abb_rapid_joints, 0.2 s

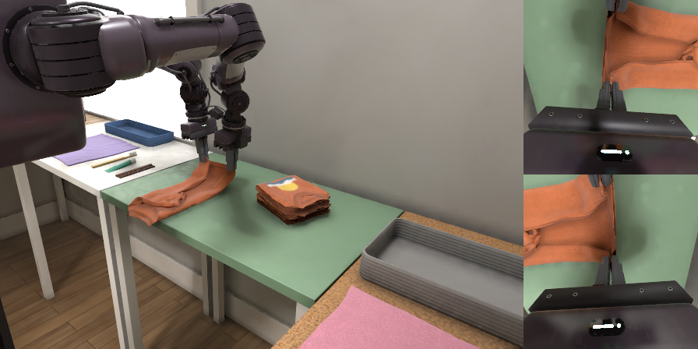R joints 97 9 -120 66 -58 18 62, 588 -38 72, 5 12 -99, 100 -1 5, 4. L joints 96 16 -117 70 -60 16 56, 586 82 72, 4 -12 -99, -100 1 -4, 3. Torso joints 733. Base. Camera -192 -777 482, 72 58 -38, 63 -78 2
T_ROB_R: MoveAbsJ [96.8,9.0,-120.0,66.2,-57.9,18.2,61.8], vmax, fine, tool0;
T_ROB_R: g_MoveTo 3.6;
T_ROB_L: MoveAbsJ [96.0,16.4,-117.4,69.8,-60.1,15.7,56.2], vmax, fine, tool0;
T_ROB_L: g_MoveTo 3.1;
Set_torso [733.5];
Set_base [0.0,0.0,0.0];

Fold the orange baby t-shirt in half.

T_ROB_R: MoveAbsJ [99.8,12.9,-117.7,74.5,-59.3,14.8,64.8], vmax, fine, tool0;
T_ROB_R: g_MoveTo 0.5;
T_ROB_L: MoveAbsJ [98.7,20.9,-115.2,78.5,-61.2,12.3,59.2], vmax, fine, tool0;
T_ROB_L: g_MoveTo 2.2;
Set_base [0.0,-0.1,0.0];
